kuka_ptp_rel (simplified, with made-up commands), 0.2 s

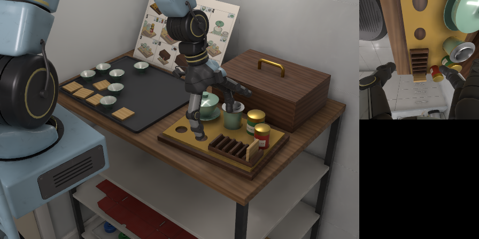R joints -29 38 -27 129 7 11 -5, 587 -23 128, 13 -24 -96, 99 11 10, 112, tips 0 -72 176, 30 125 157, 0 63 178, -30 125 157. Torso joints 633. Base. Camera -198 -745 838, 56 62 -56, 73 -68 -3

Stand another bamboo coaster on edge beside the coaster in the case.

PTP_REL {A1 2.92, A2 -1.43, A3 5.22, A4 -0.90, A5 1.99, A6 3.22, A7 -0.55}
GRIP(93.8)
SET_thumb({thumb_x 0.0, thumb_y 5.3, thumb_z 0.1})
SET_middle({middle_x 0.0, middle_y -6.2, middle_z 0.1})
